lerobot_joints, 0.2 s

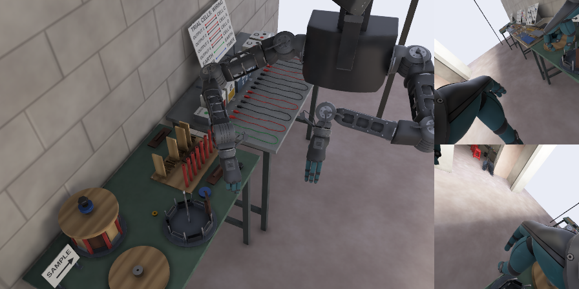R joints 50 61 -54 97 71 -56 1, 588 -307 248, -1 -2 -100, 87 49 -2, 15, tips 15 26 124, 15 68 126, 6 43 74, -10 41 66. L joints 75 18 -85 114 40 -97 90, 458 -46 300, 0 0 -100, -100 0 0, 96, tips 15 12 123, 21 -106 124, 4 -106 125, -13 -107 122. Torso joints 472. Base. Camera 1478 0 1434, -65 -27 -71, -32 94 -6
{"right_j1.pos": 50.1, "right_j2.pos": 61.0, "right_j3.pos": -54.4, "right_j4.pos": 97.5, "right_j5.pos": 70.8, "right_j6.pos": -56.0, "right_j7.pos": 0.8, "right_grip.pos": 15, "right_thumb_x.pos": 15.2, "right_thumb_y.pos": 26.0, "right_thumb_z.pos": 124.4, "right_index_x.pos": 15.1, "right_index_y.pos": 68.4, "right_index_z.pos": 125.8, "right_middle_x.pos": 6.0, "right_middle_y.pos": 43.3, "right_middle_z.pos": 73.8, "right_ring_x.pos": -10.0, "right_ring_y.pos": 40.6, "right_ring_z.pos": 66.0, "left_j1.pos": 74.9, "left_j2.pos": 18.3, "left_j3.pos": -84.7, "left_j4.pos": 113.6, "left_j5.pos": 39.7, "left_j6.pos": -97.2, "left_j7.pos": 89.5, "left_grip.pos": 100, "left_thumb_x.pos": 15.1, "left_thumb_y.pos": 12.0, "left_thumb_z.pos": 123.1, "left_index_x.pos": 21.1, "left_index_y.pos": -105.7, "left_index_z.pos": 124.2, "left_middle_x.pos": 4.0, "left_middle_y.pos": -106.2, "left_middle_z.pos": 125.3, "left_ring_x.pos": -12.5, "left_ring_y.pos": -106.9, "left_ring_z.pos": 121.6, "t1.pos": 471.6, "forward.pos": 0.0, "left.pos": 0.0, "turn_left.pos": 0.0}

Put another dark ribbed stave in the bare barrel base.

{"right_j1.pos": 44.9, "right_j2.pos": 72.2, "right_j3.pos": -52.2, "right_j4.pos": 105.0, "right_j5.pos": 68.2, "right_j6.pos": -53.0, "right_j7.pos": 13.9, "right_grip.pos": 10, "right_thumb_x.pos": 15.2, "right_thumb_y.pos": 30.0, "right_thumb_z.pos": 123.4, "right_index_x.pos": 16.1, "right_index_y.pos": 58.4, "right_index_z.pos": 123.8, "right_middle_x.pos": 6.0, "right_middle_y.pos": 43.3, "right_middle_z.pos": 72.8, "right_ring_x.pos": -10.0, "right_ring_y.pos": 40.6, "right_ring_z.pos": 65.0, "left_j1.pos": 74.9, "left_j2.pos": 18.3, "left_j3.pos": -84.8, "left_j4.pos": 113.6, "left_j5.pos": 39.7, "left_j6.pos": -97.3, "left_j7.pos": 89.5, "left_grip.pos": 100, "left_thumb_x.pos": 15.1, "left_thumb_y.pos": 12.0, "left_thumb_z.pos": 123.1, "left_index_x.pos": 21.1, "left_index_y.pos": -105.7, "left_index_z.pos": 124.2, "left_middle_x.pos": 4.0, "left_middle_y.pos": -106.2, "left_middle_z.pos": 125.3, "left_ring_x.pos": -12.5, "left_ring_y.pos": -106.9, "left_ring_z.pos": 121.6, "t1.pos": 471.7, "forward.pos": 0.0, "left.pos": -0.1, "turn_left.pos": 0.0}
